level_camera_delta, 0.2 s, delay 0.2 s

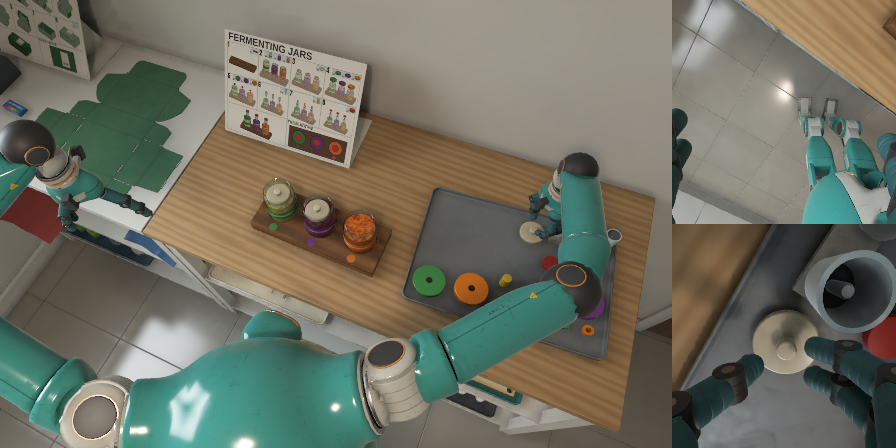R 444 1026 512, 0 100 -1, 29 0 -96, 27, tips 0 -23 145, 12 22 147, -12 21 147. L -504 747 416, 0 100 0, 99 0 12, 126, tips 0 75 145, 12 -74 147, -12 -74 147. Base. Camera 1088, -6 89 46, 100 7 0

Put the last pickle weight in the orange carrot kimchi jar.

R499528499500500500498t500501500i500498501m500499500 L500500500 B500500500
